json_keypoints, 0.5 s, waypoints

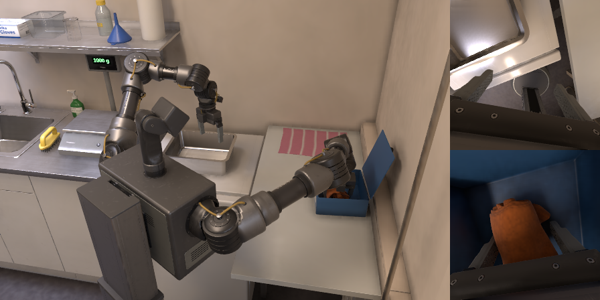R 708 -269 21, 17 12 -98, 59 -81 0, 86. L 496 227 213, 0 -7 -100, -7 -100 7, 110. Base. Camera -477 -833 1055, 59 60 -54, 69 -72 -4
{"right": {"points": [688.0, -284.0, 138.1, 676.4, -226.4, 20.8, 739.2, -311.8, 20.6]}, "left": {"points": [495.9, 236.0, 332.3, 491.5, 162.9, 217.3, 500.0, 292.1, 208.0]}, "base": [0.0, 0.0, 0.000]}

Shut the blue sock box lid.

{"right": {"points": [686.1, -287.2, 173.1, 674.6, -229.5, 55.8, 737.4, -314.9, 55.6]}, "left": {"points": [496.1, 235.8, 332.4, 491.5, 162.7, 217.3, 500.0, 292.1, 208.1]}}
